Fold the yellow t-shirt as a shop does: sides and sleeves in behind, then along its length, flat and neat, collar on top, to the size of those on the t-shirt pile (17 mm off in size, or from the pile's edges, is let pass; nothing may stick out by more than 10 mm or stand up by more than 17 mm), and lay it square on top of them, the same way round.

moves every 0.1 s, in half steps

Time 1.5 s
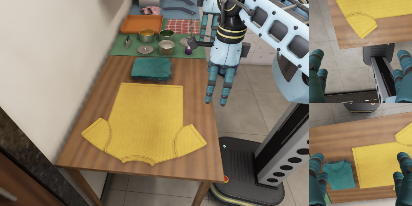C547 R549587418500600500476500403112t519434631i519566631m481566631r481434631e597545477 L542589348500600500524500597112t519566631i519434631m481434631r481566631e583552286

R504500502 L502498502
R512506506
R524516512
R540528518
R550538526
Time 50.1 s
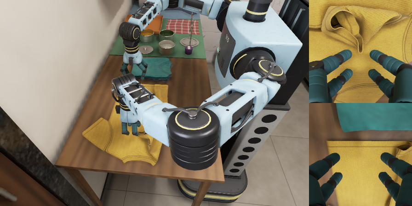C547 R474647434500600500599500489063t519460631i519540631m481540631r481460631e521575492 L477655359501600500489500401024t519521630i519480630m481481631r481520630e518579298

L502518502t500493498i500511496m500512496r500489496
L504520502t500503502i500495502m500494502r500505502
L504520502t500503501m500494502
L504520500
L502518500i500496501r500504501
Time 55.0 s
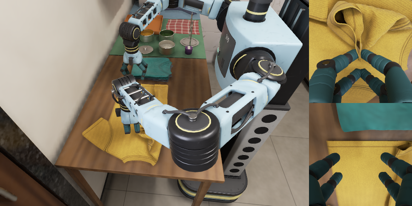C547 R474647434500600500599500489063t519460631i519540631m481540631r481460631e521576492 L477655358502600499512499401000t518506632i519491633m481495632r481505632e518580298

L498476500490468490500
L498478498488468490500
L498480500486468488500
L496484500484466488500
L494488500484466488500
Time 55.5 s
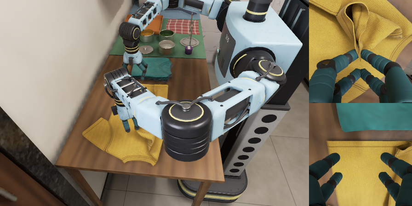C547 R474647434500600500599500489063t519460631i519540631m481540631r481460631e521576492 L476651358511599491535488407000t518506632i519491633m481495632r481505632e515578303

L494492500484468488500
L492496500482470488500e472494544
L492500502480472486500
L492504502480472488500
L492508502480472488500
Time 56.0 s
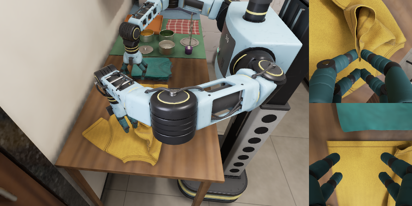C547 R474647434500600500599500489063t519460631i519540631m481540631r481460631e521576492 L474650358524595482553472420000t518506632i519491633m481495632r481505632e509577311

L492514502478474488500
L492518504476476488500
L492520504476478488500
L492522504476480488500
L494522502478482490500
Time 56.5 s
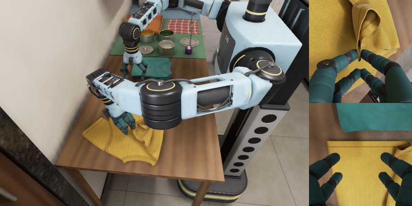C547 R474647434500600500599500489063t519460631i519540631m481540631r481460631e521576492 L472654358538588472563453438000t518506632i519492633m481495632r481505632e504581323

L494522502480486492500
L496516502486490494500
L498512502490494496500
hold
hold
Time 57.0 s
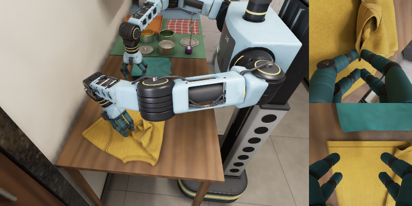C547 R474647434500600500599500489063t519460631i519540631m481540631r481460631e521576492 L471658358545583466565444448000t518506632i519492633m481495632r481505632e502585330

hold
hold
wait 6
L502498500500498500500
hold
L502502500
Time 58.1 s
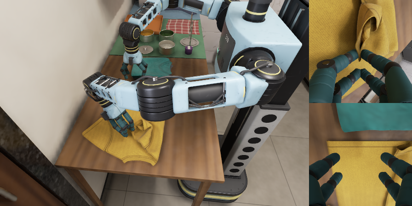C547 R474647434500600500599500489063t519460631i519540631m481540631r481460631e522576492 L471658358545583466565444449000t518506632i519492633m481495632r481505632e502585330

L500504500498500500500
L500506502
L498508502498500498500t500470480i500542468m500538469r500462469
L498510502498500498500t500481487i500531479m500526481r500474481
L498510502498500498500t500500496i500506494m500502495r500498495
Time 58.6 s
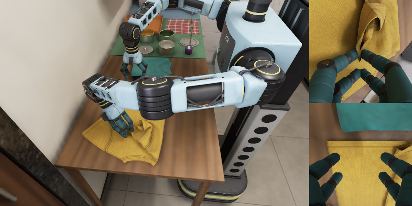C547 R474647434500600500599500489063t519460631i519540631m481540631r481460631e521576492 L470660358546582465564442449000t518507632i519492632m481495631r481505631e501587332

L500508502t500513498i500489498m500485499r500515499
L502506500498500500500t500515499i500486499m500484500r500516500
Lt500516500i500483500
Lt500506501i500492501
L500498500
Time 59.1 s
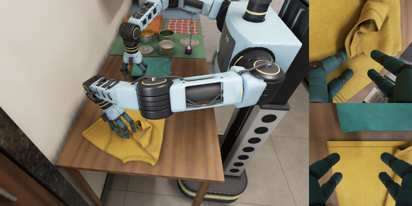C547 R474647434500600500599500489063t519460631i519540631m481540631r481460631e522576492 L470661359546581464564442450029t518523631i519478631m481480631r481520631e501588334

Li500501500
L498496502t500498500i500501500
L496494504502500502500t500499500
L494492506504500504500
L492490508
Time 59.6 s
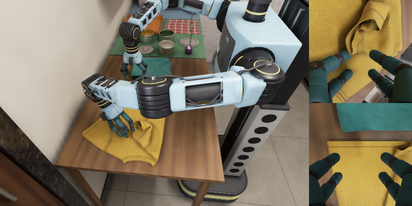C547 R474647434500600500599500489063t519460631i519540631m481540631r481460631e522576492 L469660359545582465565443449026t518521631i519479631m481479631r481521631e501588334

L492488508506500506500
L492486508506500508500
L494480506510500512500
L496476506512500516500e504472474
L500472504514500518500
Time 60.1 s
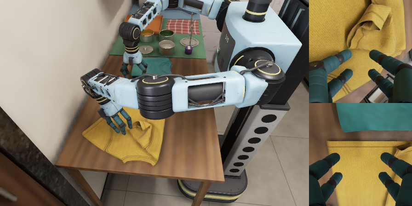C547 R474647434500600500599500489063t519460631i519540631m481540631r481460631e522576492 L467657361538588470569452446026t518521631i519479631m481479631r481521631e502585331

L504468502514500520500
L510464500516500520500
L516462498518500520500
L522460494518500520500
L528460492518500520500
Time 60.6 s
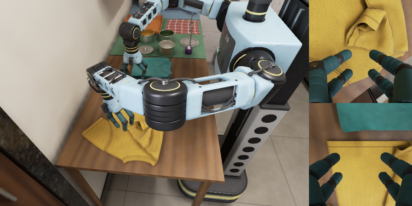C547 R474647434500600500599500489063t519460631i519540631m481540631r481460631e521576492 L469649361523596482575471441026t518521631i519479631m481479631r481521631e506577318

L534462488516500520500
L542464488516500518500
L548470490516500518500
L556476492514498516500e546488440
L560484496512498514500
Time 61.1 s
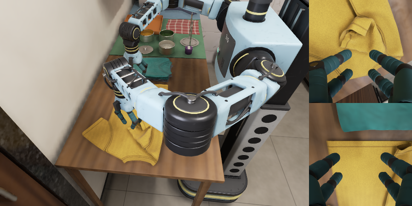C547 R474647434500600500599500489063t519460631i519540631m481540631r481460631e521576492 L478643359508599493578489439026t518521631i519479631m481479631r481521631e516574302

L566492500512500512500
L564500504510500510500
L560506506508500508500
L548508506506500506500
L534506504
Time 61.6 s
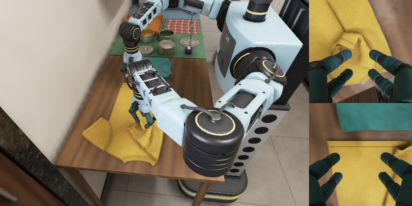C547 R474647434500600500599500489063t519460631i519540631m481540631r481460631e521576492 L490643360500600500578500438026t518521631i519479631m481479631r481521631e524575293

L520502502
L510500502500500500500
hold
hold
L502500500500498500500t500499500i500501500m500501500r500499500
L498500502500492500500t500492500i500508500m500508500r500492500
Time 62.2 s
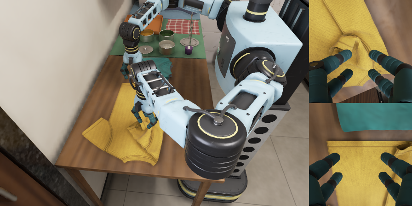C547 R474647434500600500599500489063t519460631i519540631m481540631r481460631e521576492 L492643360500600500579500438026t518521631i519479631m481479631r481521631e525575292

L494502504500486500500t500493498i500511497m500511497r500489497
L492502506500478500500t500496500i500504500m500504500r500496500
L490502508500474500500t500496500i500504500m500504500r500496500
L490502508500472500500m500502501r500498501
L488502510500468500500i500503501
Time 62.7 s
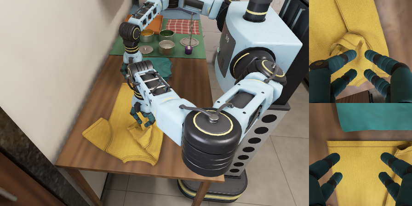C547 R474647434500600500599500489063t519460631i519540631m481540631r481460631e521576492 L490644361501600500587500451010t518513631i519487631m481487631r481513631e524575294

L486502510500466502500t500491497i500513495m500513495r500486495e486492516
L486502510500464502500t500499500i500502500m500501500r500499500
L484504510500460502500t500492497i500511495m500511495r500489495
L484504510500458500500t500503501i500496502m500496502r500504502
L482504512500456500500t500503501i500496502
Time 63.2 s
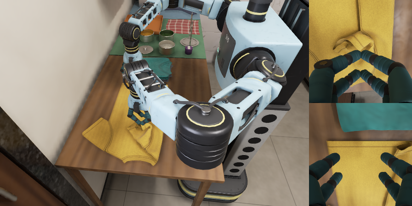C547 R474647434500600500599500489063t519460631i519540631m481540631r481460631e521576492 L486645363500600500598500478000t518507629i519494629m481493629r481507629e521574297

L482504512500456500500
L482504512500454500500
L482504512500454502500
L482504512500454502500e486492518
L482504512500454502500e486494518
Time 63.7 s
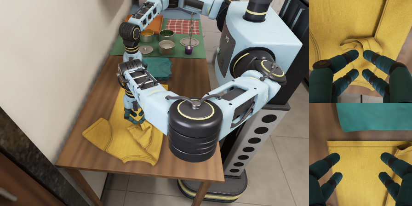C547 R474647434500600500599500489063t519460631i519540631m481540631r481460631e521576492 L481646366500600500599500513006t518511631i519489631m481489631r481510631e518574300

L482504512500454500500e484494522
L482506512500454500500e484500520
L482504512500456500500
L482504512500458502500
L482504512500458502500
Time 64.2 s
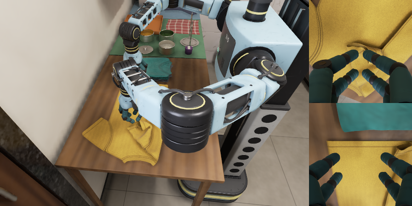C547 R474647434500600500599500489063t519460631i519540631m481540631r481460631e521575492 L477648368500600500589500545006t518511631i519489631m481489631r481510631e515573304

L484504510500460502500
L486504510500462500500
L488502508500466500500
L488502508500468500500
L488502508500472502500
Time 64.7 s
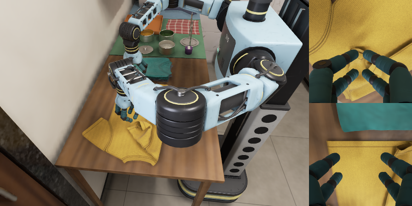C547 R474647434500600500599500489063t519460631i519540631m481540631r481460631e521575492 L473649370500600500573500569006t518511631i519489631m481489631r481510631e512574307

L490502508500474502500
L492502506500478502500
L496500504500486500500
hold
L502500500500498500500
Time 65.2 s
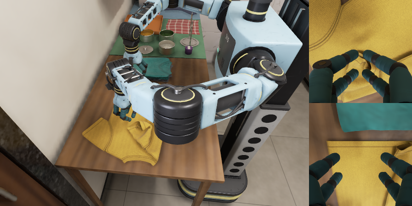C547 R474647434500600500599500489063t519460631i519540631m481540631r481460631e521575492 L471649371500600500562500578006t518511631i519489631m481489631r481510631e511574309

hold
hold
L508498498502502504500
L516496494504504506500
L530494486508506510500e526494464
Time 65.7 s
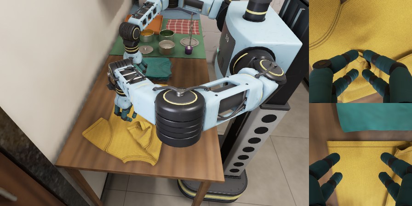C547 R474647434500600500599500489063t519460631i519540631m481540631r481460631e521575492 L473649371498600502563500578006t518511631i519489631m481489631r481510631e512574307

L542494478512508514500
L552494472516510516500
L558496468516512518500
L558498468518514518500
L556502470518514518500
